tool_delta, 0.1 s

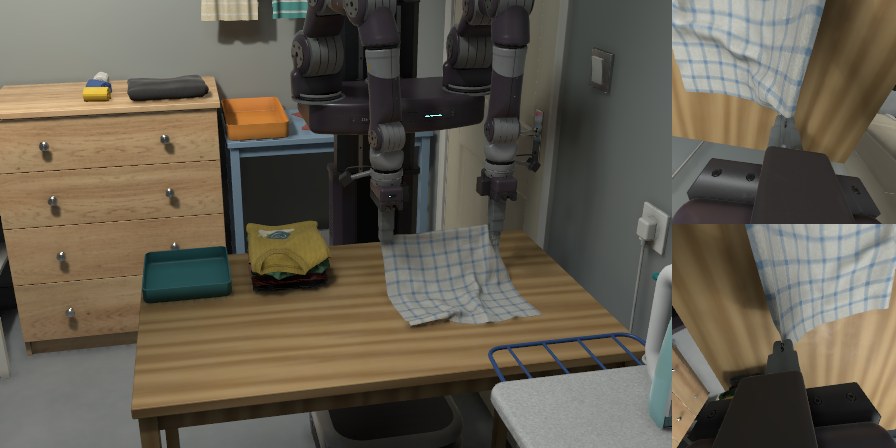R 104 678 1578, 1 100 0, 19 -1 -98, 2. L 354 678 1625, 0 100 -1, -20 1 98, 2. Base. Camera 792, 0 38 92, 100 1 0

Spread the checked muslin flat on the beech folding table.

R500477521501499500503 L500522519499500500503
